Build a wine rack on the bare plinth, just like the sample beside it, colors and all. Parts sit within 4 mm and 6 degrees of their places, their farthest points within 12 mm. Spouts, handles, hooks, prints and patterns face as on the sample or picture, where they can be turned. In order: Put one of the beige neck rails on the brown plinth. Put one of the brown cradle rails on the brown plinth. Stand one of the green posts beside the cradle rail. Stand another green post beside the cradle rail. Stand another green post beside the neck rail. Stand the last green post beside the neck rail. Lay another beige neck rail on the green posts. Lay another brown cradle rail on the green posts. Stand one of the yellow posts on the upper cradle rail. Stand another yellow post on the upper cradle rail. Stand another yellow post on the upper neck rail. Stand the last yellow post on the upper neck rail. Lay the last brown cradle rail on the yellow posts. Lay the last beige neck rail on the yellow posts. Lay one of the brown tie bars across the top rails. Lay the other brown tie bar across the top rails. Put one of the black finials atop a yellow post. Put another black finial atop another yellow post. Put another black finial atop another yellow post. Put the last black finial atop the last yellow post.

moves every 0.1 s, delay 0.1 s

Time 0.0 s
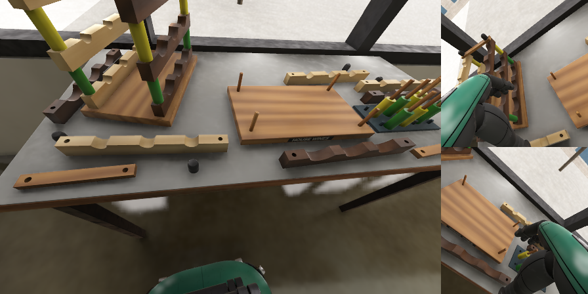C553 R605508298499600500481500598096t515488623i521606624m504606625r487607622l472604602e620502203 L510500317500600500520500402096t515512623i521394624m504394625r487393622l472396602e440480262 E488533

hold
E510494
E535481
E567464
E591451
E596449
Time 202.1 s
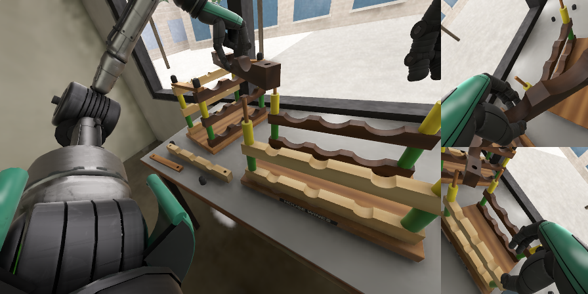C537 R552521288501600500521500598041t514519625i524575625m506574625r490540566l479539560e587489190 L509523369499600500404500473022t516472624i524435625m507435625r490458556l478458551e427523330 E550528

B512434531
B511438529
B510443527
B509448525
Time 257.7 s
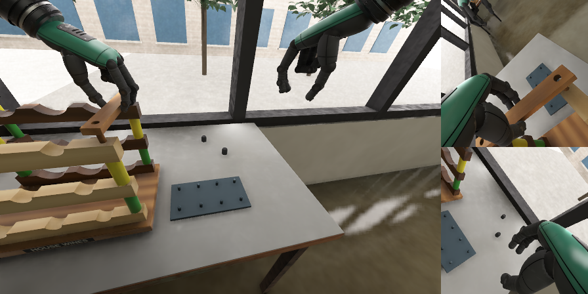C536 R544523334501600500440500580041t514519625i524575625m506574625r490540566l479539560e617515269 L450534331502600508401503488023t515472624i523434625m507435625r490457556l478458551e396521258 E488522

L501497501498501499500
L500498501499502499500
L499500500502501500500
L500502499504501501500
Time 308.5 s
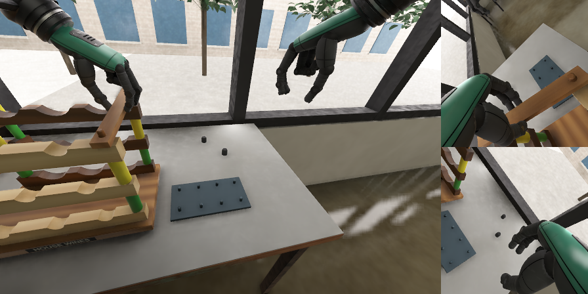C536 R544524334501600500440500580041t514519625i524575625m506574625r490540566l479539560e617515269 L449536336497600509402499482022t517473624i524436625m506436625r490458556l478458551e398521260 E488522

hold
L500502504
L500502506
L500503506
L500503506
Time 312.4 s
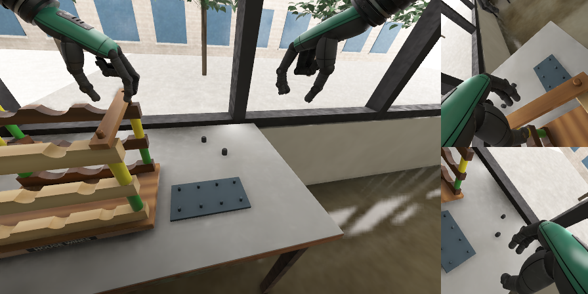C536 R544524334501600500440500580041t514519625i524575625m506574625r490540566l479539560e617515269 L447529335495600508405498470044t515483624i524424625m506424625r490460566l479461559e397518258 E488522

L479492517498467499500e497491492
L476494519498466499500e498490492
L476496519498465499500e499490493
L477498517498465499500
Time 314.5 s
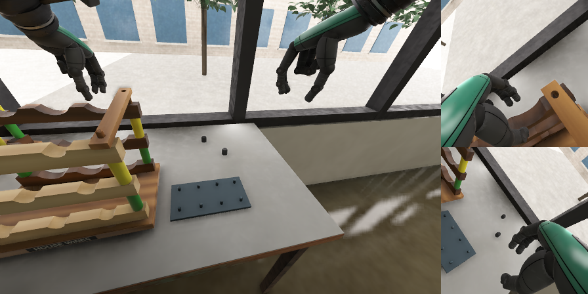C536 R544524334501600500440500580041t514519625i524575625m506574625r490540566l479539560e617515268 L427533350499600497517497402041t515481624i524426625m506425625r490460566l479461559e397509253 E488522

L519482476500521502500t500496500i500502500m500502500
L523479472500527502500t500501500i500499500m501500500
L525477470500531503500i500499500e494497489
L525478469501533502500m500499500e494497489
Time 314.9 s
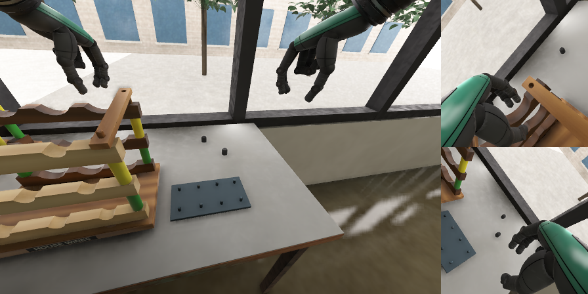C536 R544524334501600500440500580041t514519625i524575625m506574625r490540566l479539560e617515269 L435526341496600497488497401038t515479624i524426625m506426625r490460566l479461559e394509250 E488522

L525479469501533502500
L523483471501533502500
L521487474501533502500
L518494477501533501500
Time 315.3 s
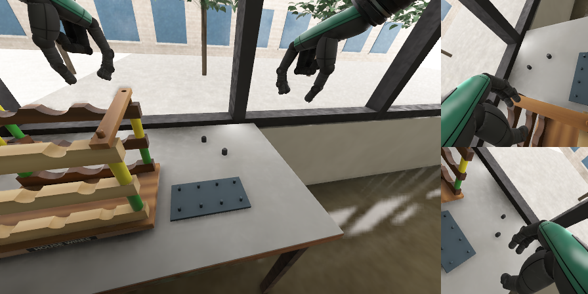C536 R544524334501600500440500580041t514519625i524575625m506574625r490540566l479539560e617515269 L444519329492600502445498416040t515481624i524426625m506426625r490460566l479461559e392509247 E488522

L516500480501533501500
L513507483501533501500e498509503
L511513486502532501500e498509503
L507521490502529500500
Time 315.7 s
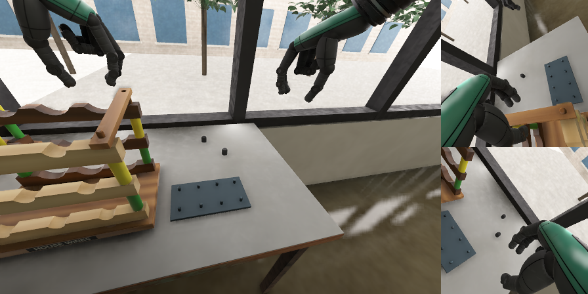C536 R544524334501600500440500580041t514519625i524575625m506574625r490540566l479539560e617515269 L450519321493599508414498450040t515481624i524426625m506426625r490460566l479461559e391512248 E488522

L504524494501524500500
L502522497500515500500
L501516499500507500500
L500509499
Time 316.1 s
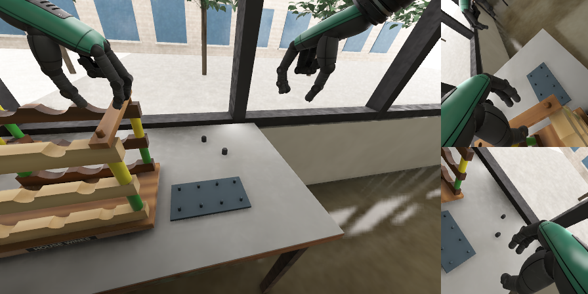C536 R544523334501600500440500580041t514519625i524575625m506574625r490540566l479539560e617515268 L452528319495599512403498477040t515481624i524426625m506426625r490460566l479461559e390517249 E488522

hold
L500500500
hold
hold
hold
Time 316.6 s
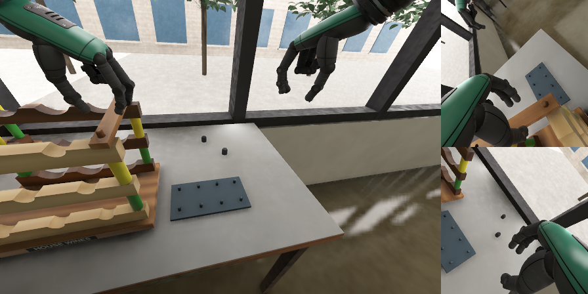C536 R544523334501600500440500580041t514519625i524575625m506574625r490540566l479539560e617515269 L452530319495599512403498477040t515481624i524426625m506426625r490460566l479461559e390518249 E488522

L500503500
L501508500
L500514500
L500517500500501499500
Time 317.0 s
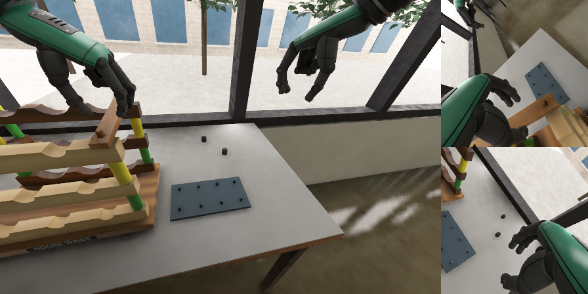C536 R544523334501600500440500580041t514519625i524575625m506574625r490540566l479539560e617515269 L452533319495599512403498477040t515481624i524426625m506426625r490460566l479461559e389520248 E488522

L500516500
L499512500499500499500
L500506500
L500502500
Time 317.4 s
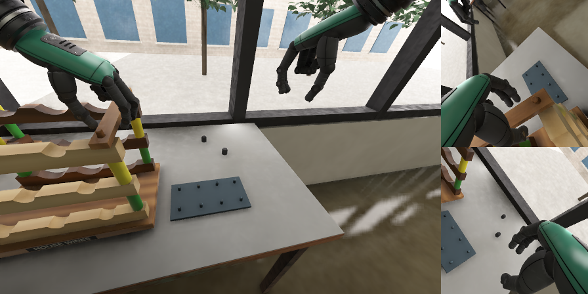C536 R544523334501600500440500580041t514519625i524575625m506574625r490540566l479539560e617515269 L452538319497599511402499478040t515481624i524426625m506426625r490460566l479461559e388522248 E488522

hold
hold
Lt500497500i500503500m500502500
Lt500495500i500505500m500504500
Lt500495500i500505500m500504500
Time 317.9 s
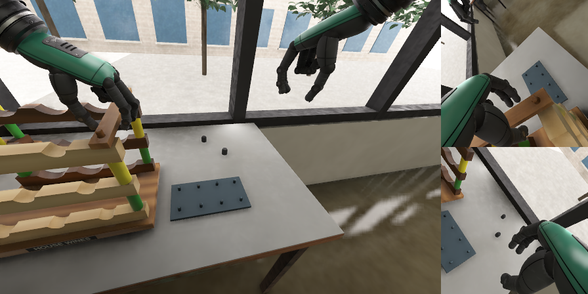C536 R544523334501600500440500580041t514519625i524575625m506574625r490540566l479539560e617515269 L452538319497599511403499478037t515479624i524427625m506427625r490460566l479461559e388522248 E488522

Lt500495500i500505500m500504500
Lt500496500i500505500m500504500
Lt500496500i500505500m500504500
Lt500501500i500506500m500504500
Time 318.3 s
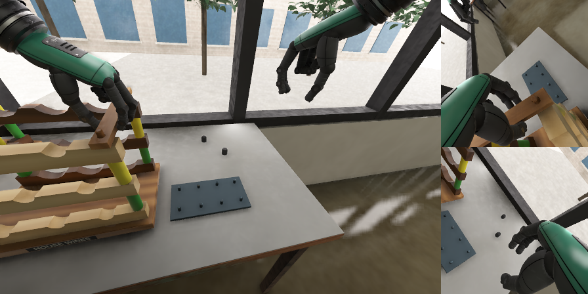C536 R544523334501600500440500580041t514519625i524575625m506574625r490540566l479539560e617515269 L452538319497599511403499478027t515474625i524433626m506432625r490460566l479461559e388522248 E488522

Li500501500m500504501
Lt500493499i499504499m500501500
L499498499499500500500t501483496i499507498m500504498r500500498l500499498
L499497499498500499500t502475492i498512496m500508495r500500497l501500497
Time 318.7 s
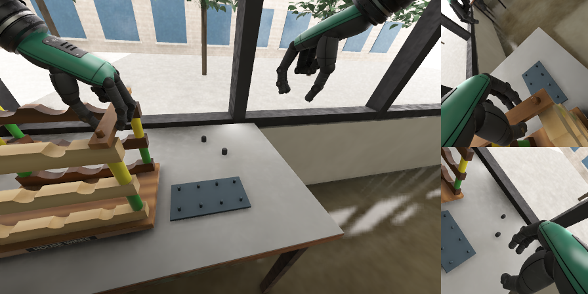C536 R544523334501600500440500580041t514519625i524575625m506574625r490540566l479539560e617515269 L452538319497599510403499478024t515473625i524435626m506434626r490460565l478461559e388522248 E488522

L500495499497500499500t502475491i498513495m500510495l501499497
L501494499497501499500i498515495m499511495r500500497l501499498
Lt502476492r500500497l500500498e502494501
L501495500499500500500m499511496l500500498
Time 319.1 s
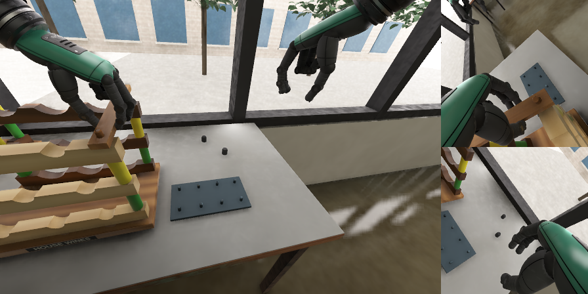C536 R544523334501600500440500580041t514519625i524575625m506574625r490540566l479539560e617515268 L452537319498600506402499478022t515472624i524435626m506434625r490460562l479460556e389522248 E488522

Lr500500497l500500498
L501497499
Li498514496r500499497l500499498
L501498500501501500500
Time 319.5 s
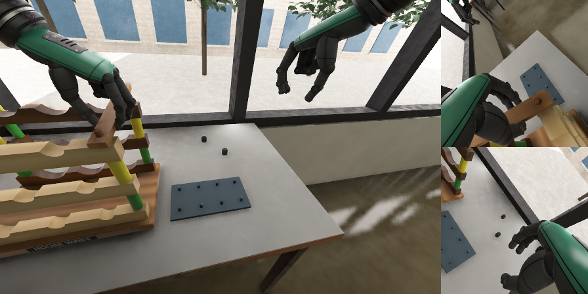C536 R544524334501600500440500580041t514519625i524575625m506574625r490540566l479539560e617515268 L452537319498600506402499478022t515472624i524435626m506435625r491460558l479460553e389521248 E488522

L502500501502501500500
L502501502502501500500r499499499l500499499
L501501502502501501500
L501501502
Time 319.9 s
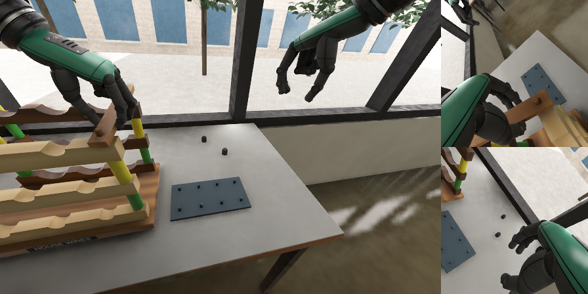C536 R544523334501600500440500580041t514519625i524575625m506574625r490540566l479539560e617515269 L452537320498600508402500479022t514472624i524436626m506435625r490459557l478458552e389521249 E488522

Lr500499499l500500499
hold
hold
L499500500500498500500
L499500500500496500500
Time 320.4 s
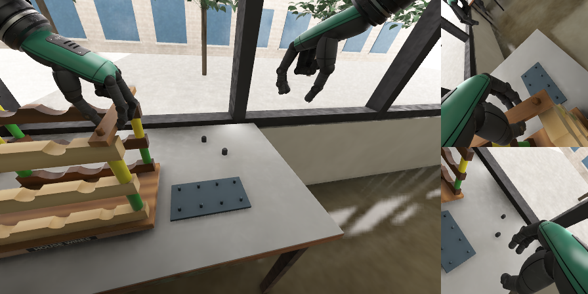C536 R544524334501600500440500580041t514519625i524575625m506574625r490540566l479539560e617515269 L452537320497600509402499480022t514472624i524436626m506435625r490458556l478458551e389521249 E488522

L499501501501497500500
L499501501502499500500
Lt505475492r500499500
L499501500
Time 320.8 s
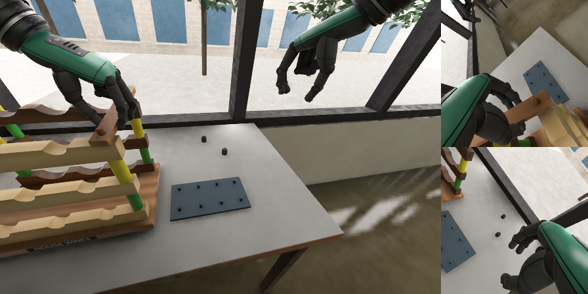C536 R544524334501600500440500580041t514519625i524575625m506574625r490540566l479539560e617515269 L452538321497599510403500477022t514472624i524436626m506435625r490458556l478458551e388522248 E488522

hold
hold
L500500500
L500498500
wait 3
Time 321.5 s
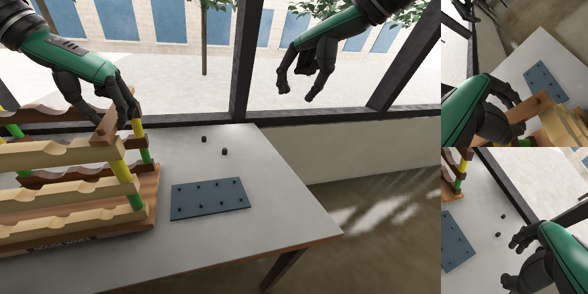C536 R544524334501600500440500580041t514519625i524575625m506574625r490540566l479539560e617515269 L452538321497599510403499477022t514472624i524436626m506435625r490457556l478458551e388521248 E488522

hold
L500498500500499500500
hold
hold
L500498499
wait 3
L500498500
L500497500501501500500
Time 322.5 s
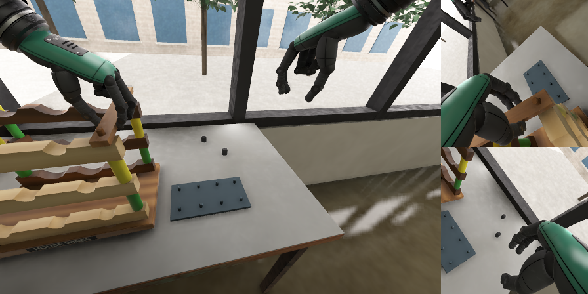C536 R544524334501600500440500580041t514519625i524575625m506574625r490540566l479539560e617515269 L452538321497599510403499476022t515472624i524436626m506435625r490457556l478458551e388521248 E488522

hold
hold
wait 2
L501498499500501500500
hold
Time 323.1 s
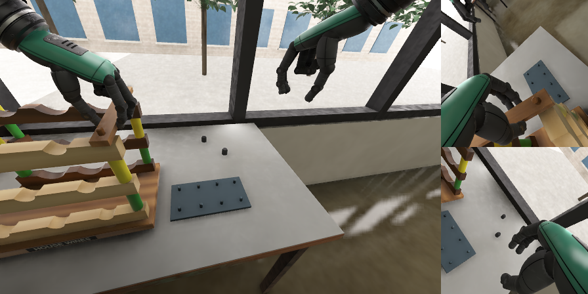C536 R544523334501600500440500580041t514519625i524575625m506574625r490540566l479539560e617515269 L452537321497599511403499477022t515472625i524436626m506435625r490457556l478458551e388522248 E488522

hold
L501498500
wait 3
L501498500500501500500
L501499500
L501500500
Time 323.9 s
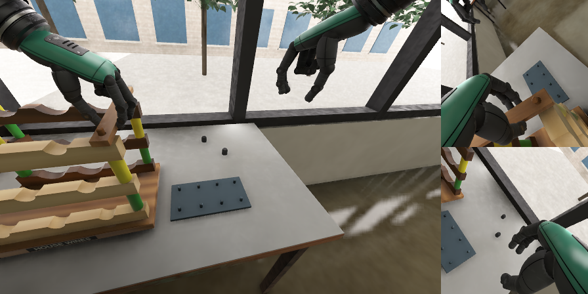C536 R544524334501600500440500580041t514519625i524575625m506574625r490540566l479539560e617515269 L452537321497599511402499479022t516473625i524436626m506435625r490457556l478458551e389522248 E488522

L501501499
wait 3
Lt502487497i499507498m500505498
Lt500501500i500501500m500501500
Li500499500m500499500
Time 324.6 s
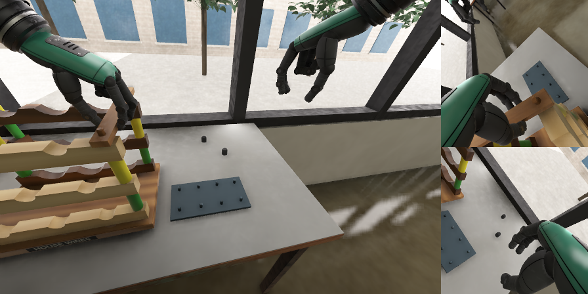C536 R544524334501600500440500580041t514519625i524575625m506574625r490540566l479539560e617515269 L452538321497599511402499479024t515474625i524435626m506435625r490457556l478458551e389522248 E488522

L500500500t500501500i500498500m500498500
Lt500501500i500498500m500498500
Lt500502500i500497500m500497500
Lt500507499i500491499m500492500r500502503l500501503
Lt500508499i499491499m500491500r500503504
Lt500505500m500494500r500502507l501502506
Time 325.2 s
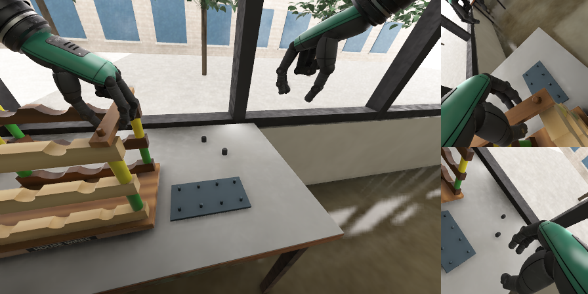C536 R544524334501600500440500580041t514519625i524575625m506574625r490540566l479539560e617515269 L452538321497599511402499479033t515478625i524430626m506430625r490457557l478459551e389522248 E488522

Ll501501504
Lr500500504l500500503
Ll500500502
Lr500500502
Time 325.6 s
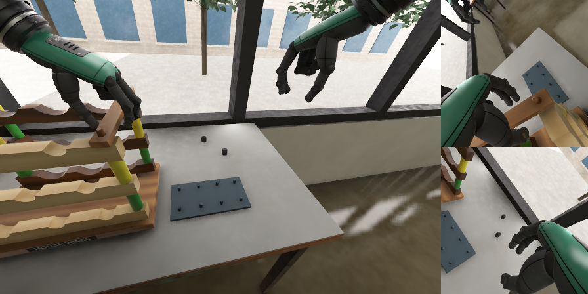C536 R544524334501600500440500580041t514519625i524575625m506574625r490540566l479539560e617515269 L452538321497599511402499479044t515483625i523424625m506424625r490460564l478460557e389522248 E488522

hold
Ll501500501
hold
L500496500
L500490500
L499483502500498500500
L495478506499493500500
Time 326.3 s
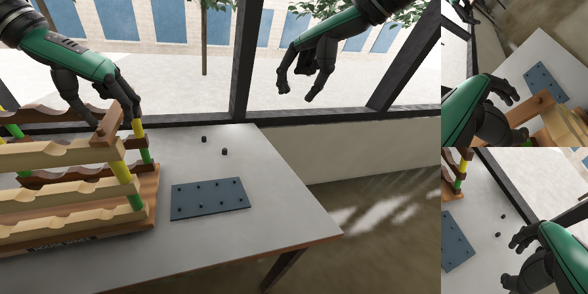C536 R544524334501600500440500580041t514519625i524575625m506574625r490540566l479539560e617515269 L452536321497599511402499478044t515483625i523424625m506424625r490460566l479460559e389521249 E488522

L489479513499485500500
L482484521498477500500e504487499
L478491526498471500500
L478494526498469499500
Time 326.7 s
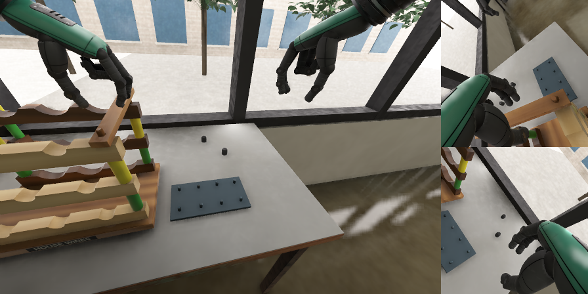C536 R544523334501600500440500580041t514519625i524575625m506574625r490540566l479539560e617515269 L447528327495600507410499456044t515483625i523424625m506424625r490460566l479460559e391516250 E488522

L480496524498469499500
L481497523498469499500
L481497523498468499500
L481497523499468499500e506489502
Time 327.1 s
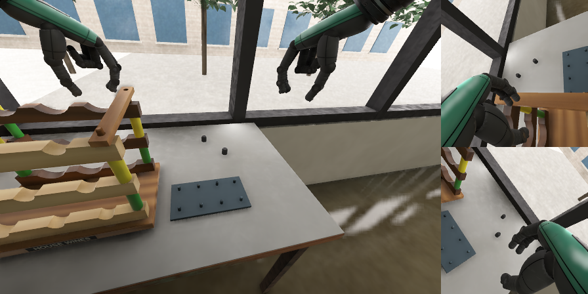C536 R544523334501600500440500580041t514519625i524575625m506574625r490540566l479539560e617515269 L438526337494600501438497422044t515483625i523424625m506424625r490460566l479460559e393513250 E488522

L481497522499469499500e507488502
L481498521499469499500e509488505
L483502520499469499500
L484506519500469499500
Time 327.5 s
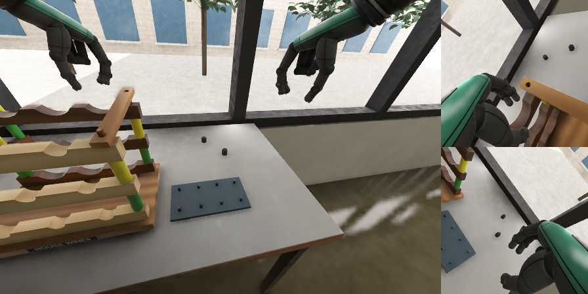C536 R544524334501600500440500580041t514519625i524575625m506574625r490540566l479539560e617515269 L432526345496600497472496404044t515483625i523424625m506424625r490460566l479460559e395510252 E488522

L488512515500471499500
L491516509500474499500
L496516505500481499500
L498514502500490500500
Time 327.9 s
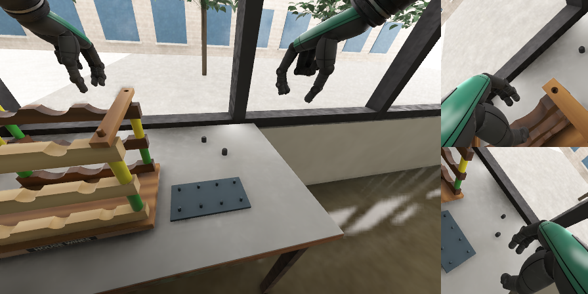C536 R544524334501600500440500580041t514519625i524575625m506574625r490540566l479539560e617515269 L427530351499600496513496401044t515483625i523424625m506424625r490460566l479460559e398509254 E488522

L500510500
L500505499
hold
hold
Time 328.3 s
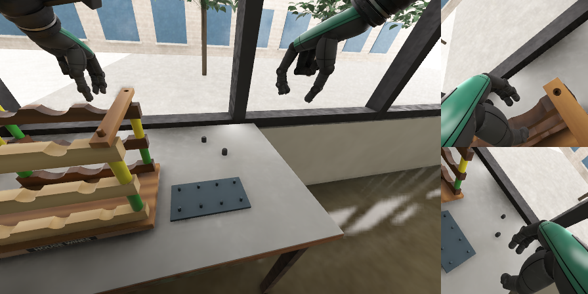C536 R544524334501600500440500580041t514519625i524575625m506574625r490540566l479539560e617515269 L426535352500600496521496402044t515483625i523424625m506424625r490460566l479460559e398510254 E488522

hold
L500504500
L500509501499500499500e500500500
L499515500
L500518500500500500500
